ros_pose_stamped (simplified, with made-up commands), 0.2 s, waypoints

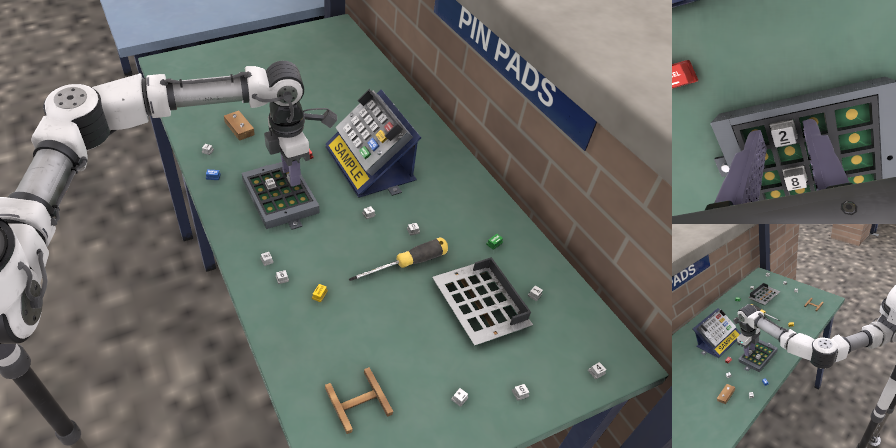R 711 374 38, 1 1 -100, 17 -98 0, 34. Base. Camera 572 -576 913, 16 66 -73, 97 -23 1
pose: {position: {x: 0.7108, y: 0.3737, z: 0.0377}, orientation: {x: -0.996, y: -0.087, z: -0.007, w: 0.002}}
gripper: {position: 0.0340}
base: {forward: 0.0000, left: 0.0000, turn_left: 0.000}

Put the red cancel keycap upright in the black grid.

pose: {position: {x: 0.7108, y: 0.3737, z: 0.0417}, orientation: {x: -0.996, y: -0.087, z: -0.007, w: 0.002}}
